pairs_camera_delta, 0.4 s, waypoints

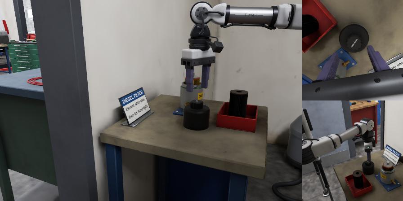R 151 -47 785, 1 95 30, -78 19 -60, 62. Base. Camera 324, -1 -96 -30

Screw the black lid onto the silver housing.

position x=+0 y=+8 z=-5 rotation rx=-0.4 ry=+0.0 rz=+0.0 | base forward=+0 left=+0 turn_left=+0.0
